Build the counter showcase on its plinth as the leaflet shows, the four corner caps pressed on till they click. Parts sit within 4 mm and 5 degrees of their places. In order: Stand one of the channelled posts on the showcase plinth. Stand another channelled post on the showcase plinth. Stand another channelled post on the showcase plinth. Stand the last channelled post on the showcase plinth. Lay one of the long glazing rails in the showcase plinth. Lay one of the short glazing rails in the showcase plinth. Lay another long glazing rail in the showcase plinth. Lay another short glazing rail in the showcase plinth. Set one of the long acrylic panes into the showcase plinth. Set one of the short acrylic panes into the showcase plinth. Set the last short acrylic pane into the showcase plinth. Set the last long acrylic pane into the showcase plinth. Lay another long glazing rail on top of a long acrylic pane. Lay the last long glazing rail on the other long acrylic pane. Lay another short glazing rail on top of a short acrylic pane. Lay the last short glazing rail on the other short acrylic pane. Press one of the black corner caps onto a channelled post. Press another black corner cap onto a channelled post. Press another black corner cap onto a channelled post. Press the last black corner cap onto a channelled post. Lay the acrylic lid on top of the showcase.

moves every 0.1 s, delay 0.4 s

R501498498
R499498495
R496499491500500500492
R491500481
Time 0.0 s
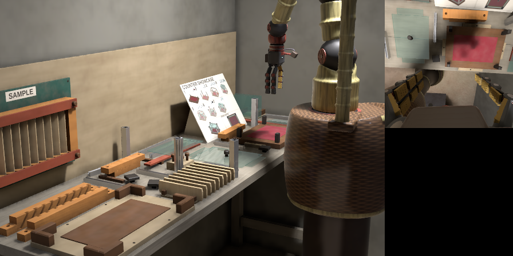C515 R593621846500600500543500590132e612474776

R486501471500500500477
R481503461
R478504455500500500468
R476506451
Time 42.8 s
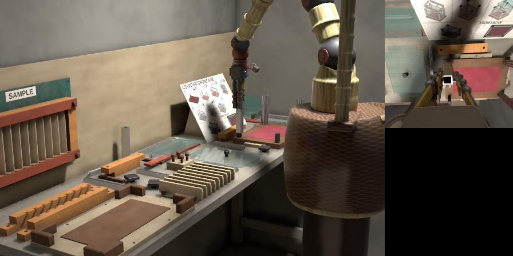C515 R556641869501600501552499585030e590500798

hold
hold
R500500498501500500515
R500499498
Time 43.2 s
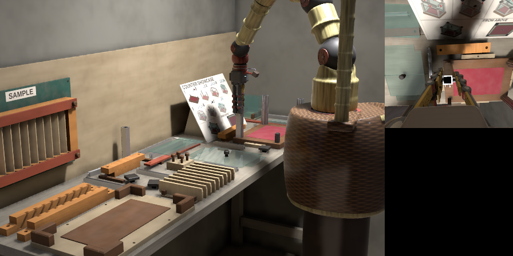C515 R556644869501600501552499586030e589502799

hold
R500499499500500500500
hold
hold
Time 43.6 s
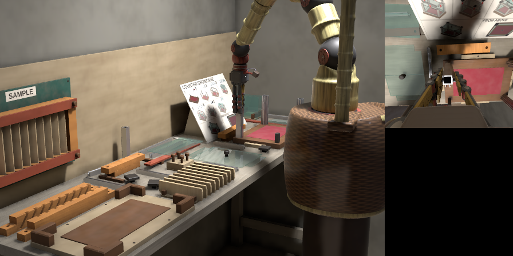C515 R556644869501600501552499585030e589502799

hold
hold
hold
hold
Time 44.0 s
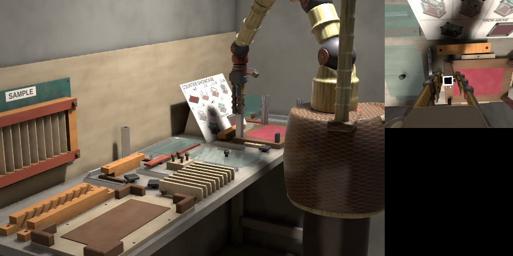C515 R556645869501600501552499586045e589502799

R501492498
R501484498
R501474499
R500468498
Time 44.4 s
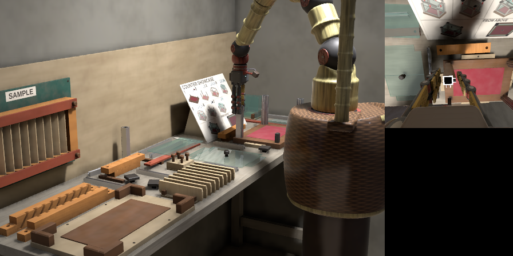C515 R556645869501600501552499586045e589502799

R496468496
R490474493
R481485487
R470493482500500500503
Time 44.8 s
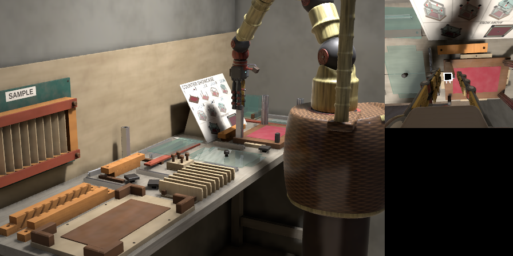C515 R556634869501600501552498585045e591497796

R461499476500500500503
R455501473500500500504
R453502471
R452502470500500500503
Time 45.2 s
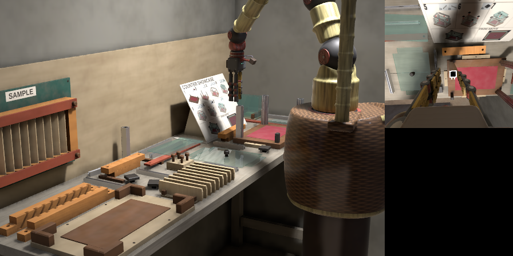C515 R549629865501600501552498585045e588493791

R451502470
R450502471499500501504
R450503471
R450503471
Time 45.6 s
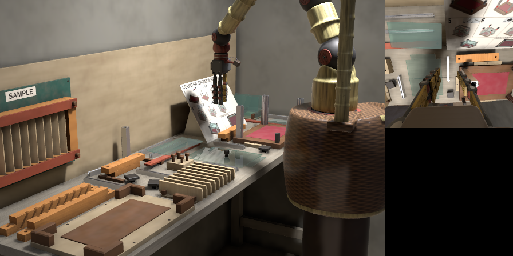C515 R526631852502600502552498585051e578495786

R450504470500500501500
R450503471501500501503
R450503471501500502500
R450502471
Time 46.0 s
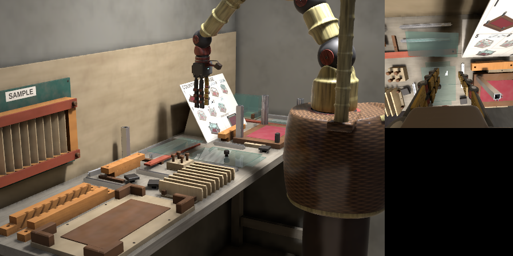C515 R508633842502600501552498585053e567499782

R450502471501500503500
R450503471501500504500
R450502471501500505500
R451501472501501505500
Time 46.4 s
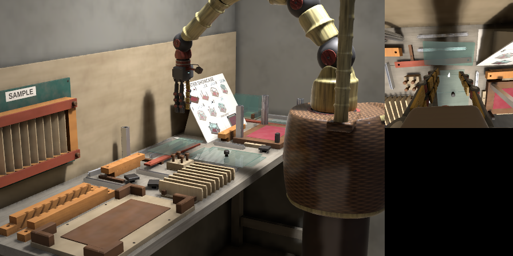C515 R487635831501600502552498585056e556504776

R451501472502501504500
R451501472502500504500
R451500472502500504500
R453499473501500504500
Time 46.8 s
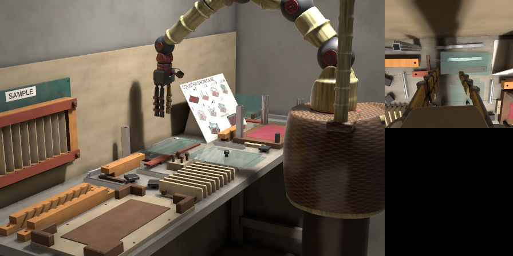C515 R466636819496600504553499585056e546510770

R458498475501500504500
R464498479501500504500
R475498485
R486499491
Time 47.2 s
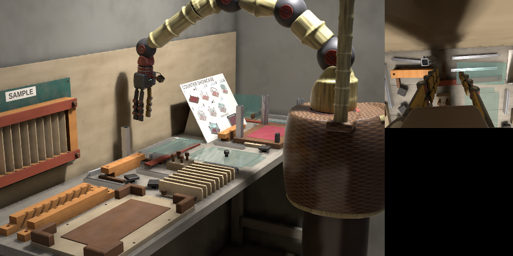C515 R445637808492599507553499585056e537519764

R495498496
hold
hold
hold
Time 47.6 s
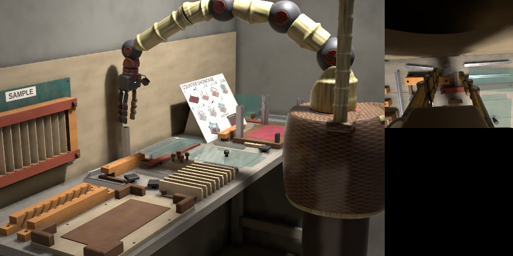C515 R433638801489599508553499585056e531525760

hold
hold
R502498502
hold
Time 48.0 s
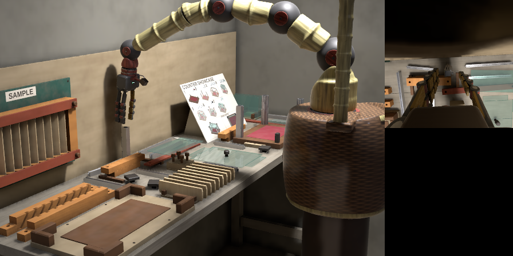C515 R432637801489599508553500585056e531525760

hold
hold
hold
R502499500
hold
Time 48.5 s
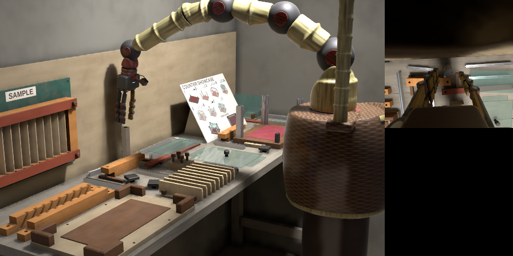C515 R432637801489599508553500585056e531525760

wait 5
R502497500
hold
hold
hold
hold
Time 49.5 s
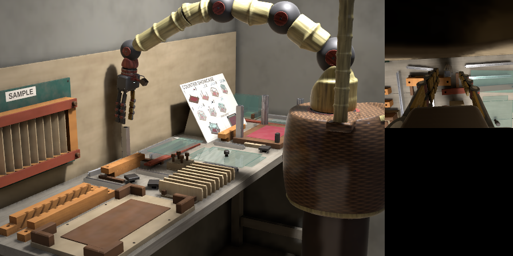C515 R432638801489599508553500585056e531525760

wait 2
R503507500500500501500
R503516499
R504523499
R502522500
R502521501
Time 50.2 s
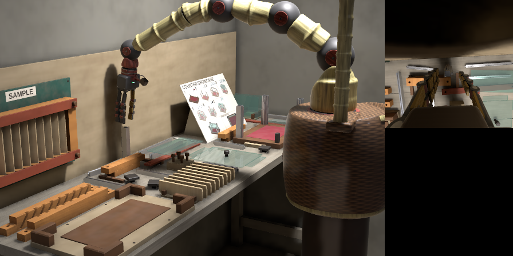C515 R432638801488599508553500585056e531525760

R502518501
R502511500
hold
hold
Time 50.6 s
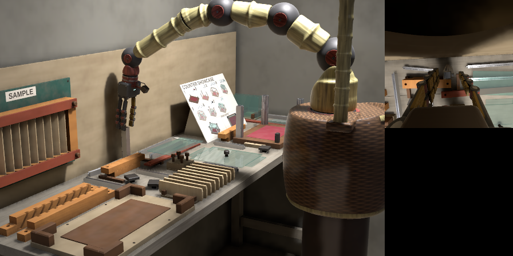C515 R433647801488599508553500585056e530530761

R502497500500500500460
R502498501500500500460
R501498501500500500460
hold
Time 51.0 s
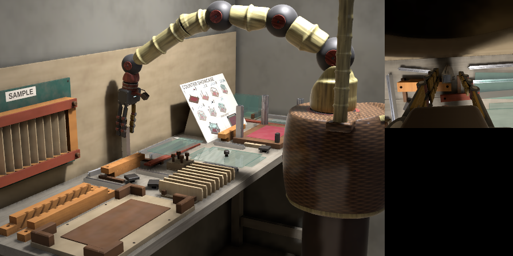C515 R433652801488599508553500585056e529532761

R502498500
R503498500500500501460
R502498500500500501460
R502498500500500500460
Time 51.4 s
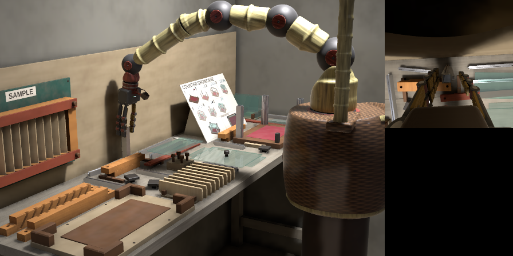C515 R433651801488599508553500585056e529533761

hold
hold
hold
hold
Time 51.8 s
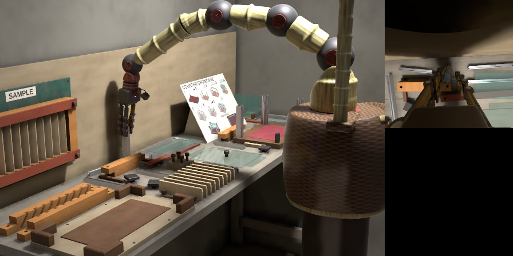C515 R433652801488599508553500585031e529532761

hold
hold
R502492500
R502485500
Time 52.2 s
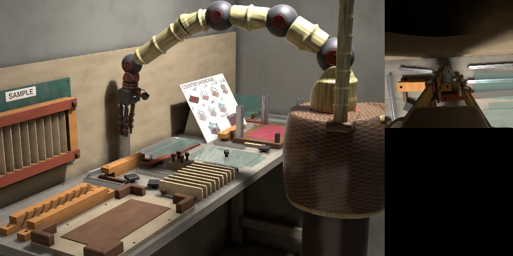C515 R433652801488599508553500585030e529532761

R502473501
R504466501
R511461503
R520462506
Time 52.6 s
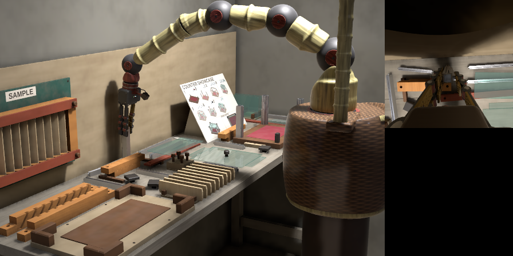C515 R433650801488599508553500585030e529531760

R532464509
R541468512
R549474514
R554479516
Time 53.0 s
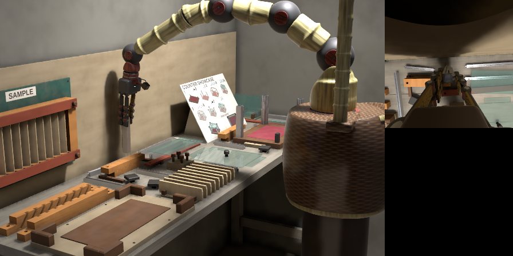C515 R435637801488599508553500585030e534520760

R557484516
R557487516
R558490516
R558492516
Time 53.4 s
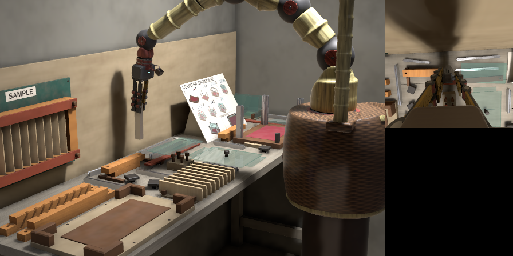C515 R455625807487599508553500585030e547503761

R558494515
R558496515
R558497515
R558498516
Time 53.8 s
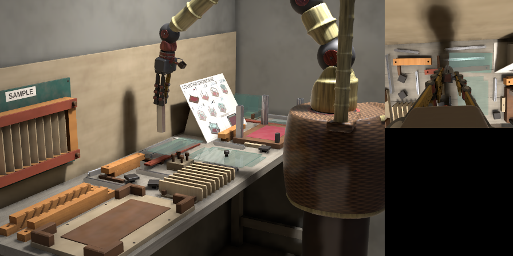C515 R478621813487599508553500585030e562491762

R558499515
R558500515
R558501515
R558502514
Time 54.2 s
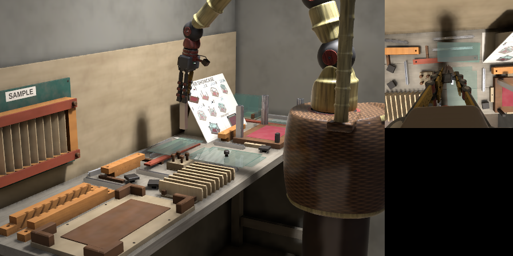C515 R499620819487599507553500585030e575483764

R558503514500499499500
R557503514
R557503515
R558504514
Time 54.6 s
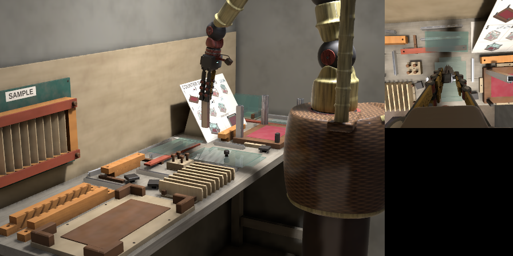C515 R526621826487599507553501585030e587479765

R558504514
R557504514
R557505514
R557506514
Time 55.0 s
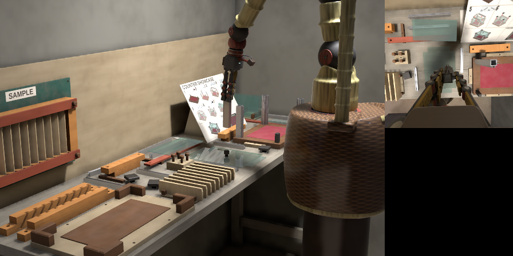C515 R549623832487599507552501585030e597477767

R556506514
R555507513
R549507512
R542507511
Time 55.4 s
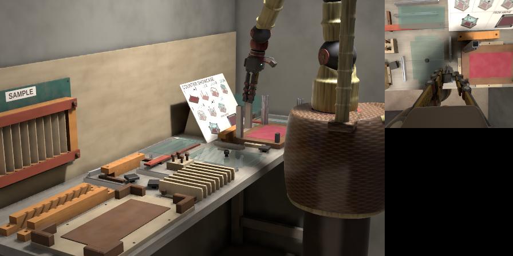C515 R570625837487599507552501585030e607477770

R529506507
R517505504
R507502501
hold
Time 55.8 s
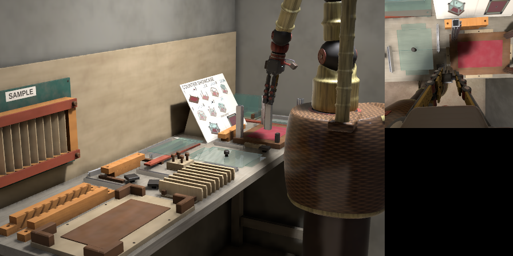C515 R593629843487599507552501585030e615478774

hold
hold
hold
hold
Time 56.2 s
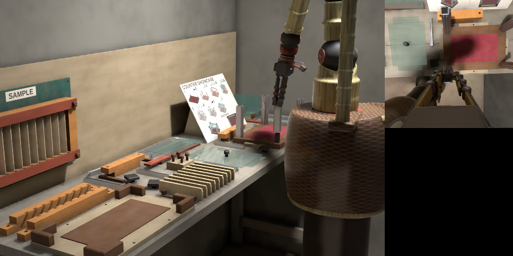C515 R598631844488599507552501585030e617479775

hold
R499498498
hold
R500498498
hold
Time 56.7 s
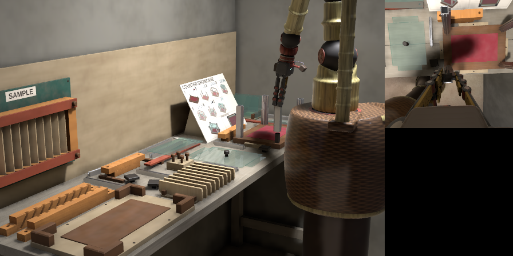C515 R598631844488599507552501585030e617479776

hold
hold
hold
hold
R501501498501500500500
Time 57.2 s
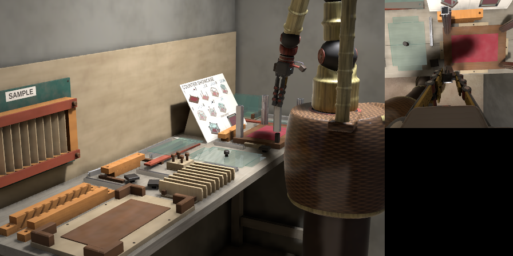C515 R597631844488599507552501585030e617479775

R501505497502501500500
R501507497
R501507499
R500511499
R500515499
R501517499
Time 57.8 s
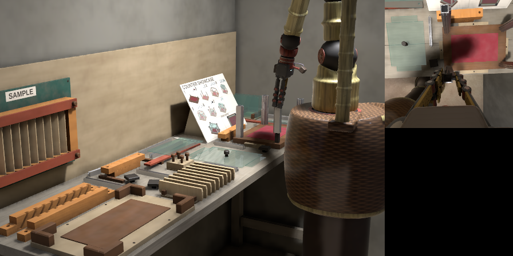C515 R597634844488599509553499585030e617480776

R501515499
R501512499
R501509499
R501505498
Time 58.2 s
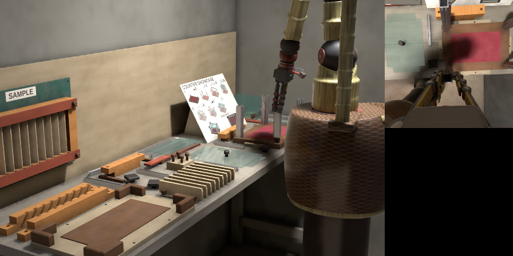C515 R597640844488599508553499585030e616484780

R501501498
hold
hold
R500500499500500500515
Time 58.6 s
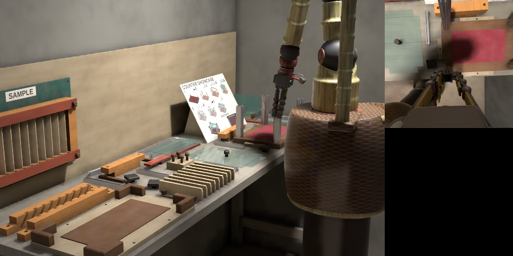C515 R597644844488599508553500585030e616486783

hold
R501499499
hold
hold
hold
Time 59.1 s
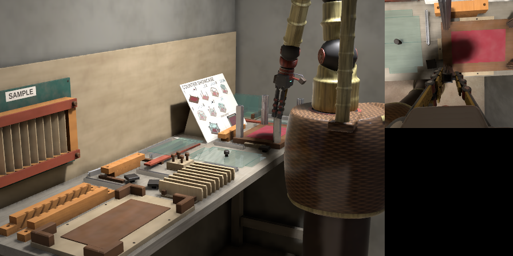C515 R597644844488599508553500585030e616487783

R500498497
hold
hold
hold
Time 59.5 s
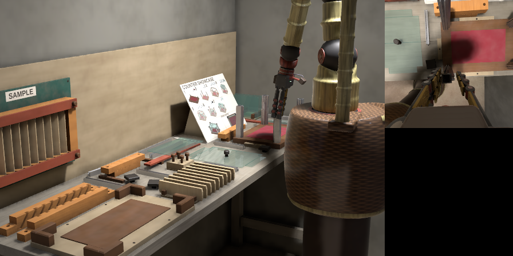C515 R598644844488599508553500585045e616487783

R501492499
R501485499
R501474499
R500468497
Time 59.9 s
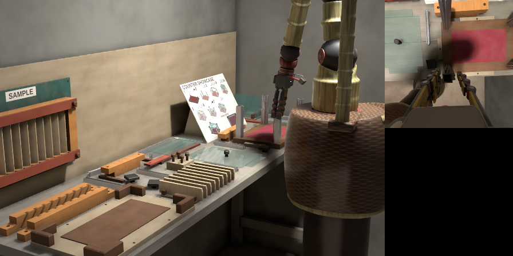C515 R597644844488599508553499585045e616487783

R495469494
R489476489
R480488482
R472497475
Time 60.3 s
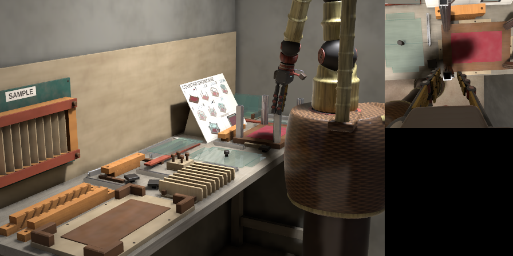C515 R597636844488599509553499585045e617481777

R464504469
R460506465500500500497
R458506463
R457506462500499500496
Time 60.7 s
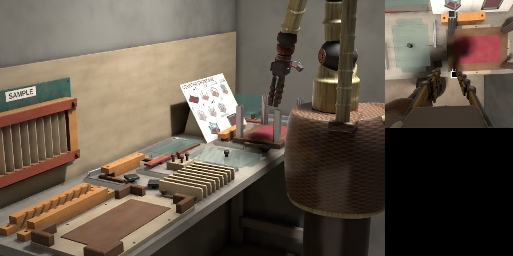C515 R588630836488599509553499585045e614477770

R457506461499499500500
R456506462499500500497
R456506462498500500500
R456506462
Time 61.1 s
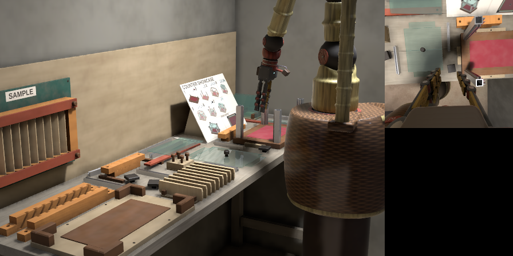C515 R572633823489599509553498585042e605476765

R456506462
R456505462499500500497
R455505462498500499500e468506491
R455505463
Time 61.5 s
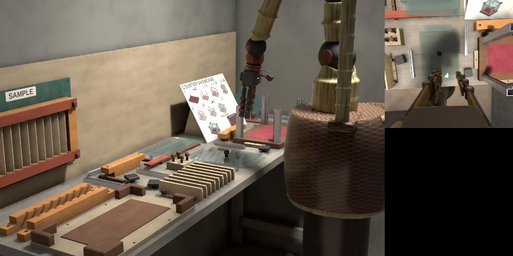C515 R552637806491599508553498585040e595477761

R456506462498500500500
R456506463498500500497
R456505463498499500500
R456505463498499499500
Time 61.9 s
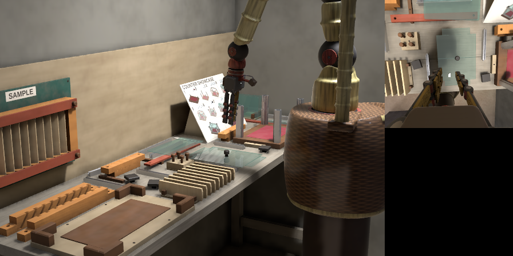C515 R533639791493599507553498585037e583479756

R456505463
R455505463498500500500
R456505463498500500500
R456505464498500499500
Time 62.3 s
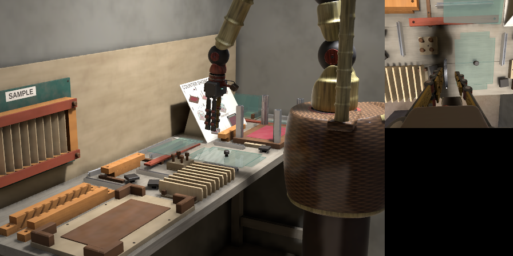C515 R517642778494600505552498585034e571483750

R456505464
R455505464498500500500
R457506464498500500500
R457506465498500500500
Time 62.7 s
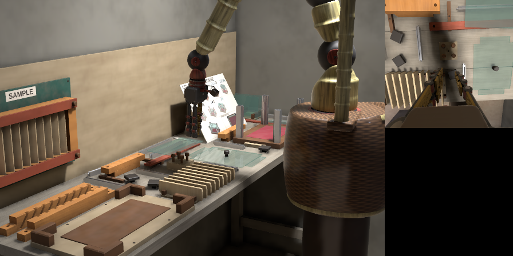C515 R499645763497600504552498585034e560489742

R457507465498500500500
R456507464498500499500
R456508464
R457509465499500500500
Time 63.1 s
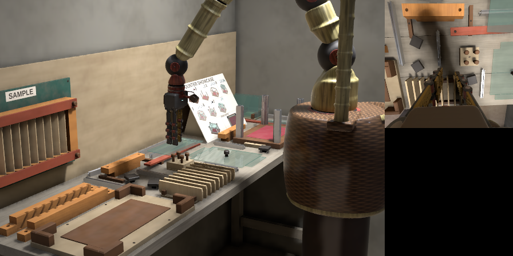C515 R478648746498600503552499585034e548497735

R459512465
R459514466499499501500
R461519467
R464523470499500501500
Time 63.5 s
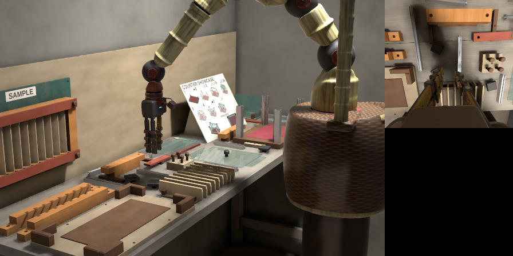C515 R459653731500600502552499585034e537508728

R471527476
R479527483
R489522492
R496514497
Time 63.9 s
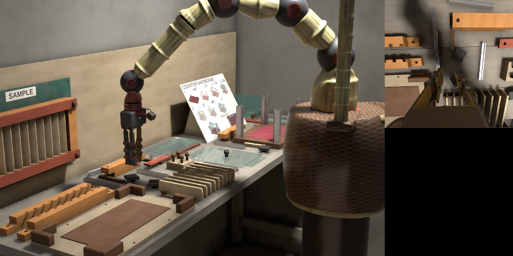C515 R445660719501600501552499585034e527524720

R501506500
hold
hold
hold
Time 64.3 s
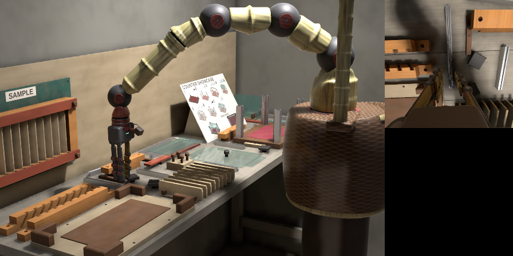C515 R438670714500600501552499585034e522535718

hold
R501498502
hold
hold
